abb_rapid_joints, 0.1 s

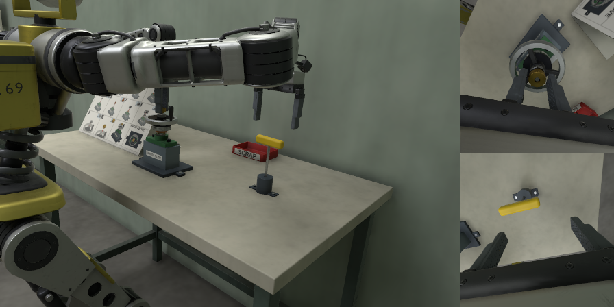R joints 105 66 -92 98 -82 101 -148, 435 -350 214, 0 0 -100, 1 -100 0, 104. L joints 91 18 -79 107 95 -100 -152, 362 11 190, 0 0 -100, 88 48 0, 33. Torso joints 360. Base. Camera -295 -838 388, 72 62 -30, 67 -74 6
T_ROB_R: MoveAbsJ [104.9,65.6,-92.4,97.6,-82.3,100.5,-147.7], vmax, fine, tool0;
T_ROB_R: g_MoveTo 104.3;
T_ROB_L: MoveAbsJ [91.4,17.8,-79.2,106.7,94.7,-100.2,-151.8], vmax, fine, tool0;
T_ROB_L: g_MoveTo 32.5;
Set_torso [360.1];
Set_base [0.0,0.0,0.0];

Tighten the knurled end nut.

T_ROB_L: MoveAbsJ [91.6,17.9,-79.5,106.8,94.7,-99.9,-125.3], vmax, fine, tool0;
Set_base [0.1,0.2,0.0];
